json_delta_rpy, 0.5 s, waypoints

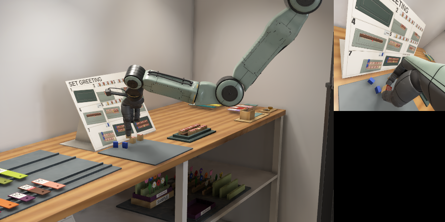R 686 -184 930, 0 0 -100, 10 -99 0, 6, tips 20 38 149, 21 72 150, 8 53 82, -13 49 73. Base. Camera 586 1801 1419, -3 -98 -20, -100 2 1

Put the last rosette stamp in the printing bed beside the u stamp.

{"arm": {"position": {"x": -97.5, "y": -64.7, "z": 9.5}, "rotation": {"roll": 0.2, "pitch": 0.3, "yaw": 18.5}, "grip": 0.00, "thumb": {"thumb_x": 0.8, "thumb_y": 5.8, "thumb_z": -1.3}, "index": {"index_x": 0.7, "index_y": -5.4, "index_z": -1.3}, "middle": {"middle_x": 0.0, "middle_y": 1.1, "middle_z": -4.3}, "ring": {"ring_x": 0.0, "ring_y": 1.3, "ring_z": -3.9}}, "base": {"forward": 0.1, "left": 0.0, "turn_left": 0.0}}
